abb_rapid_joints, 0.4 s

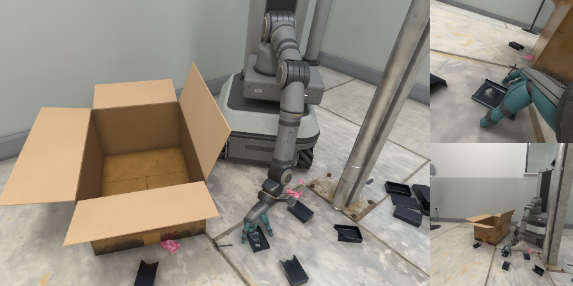R joints -12 100 -6 61 60 -30 25, 576 -1 9, 44 20 -87, 43 -90 1, 59, tips 13 -11 103, 13 86 104, 5 37 63. Torso joints 7. Camera 1143 -77 784, -80 -10 -59, -15 99 3
MoveAbsJ [-12.0,100.4,-5.6,61.2,60.3,-30.3,24.5], vmax, fine, tool0;
g_MoveTo 59.2;
Set_thumb [12.7,-10.6,103.1];
Set_index [12.9,85.6,104.3];
Set_middle [5.2,36.8,62.5];
Set_torso [7.4];

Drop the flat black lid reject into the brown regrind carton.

MoveAbsJ [-12.3,101.5,-5.5,60.1,61.5,-31.0,23.5], vmax, fine, tool0;
g_MoveTo 30.1;
Set_thumb [13.1,10.1,105.2];
Set_index [13.2,70.3,105.6];
Set_middle [5.3,36.8,62.3];
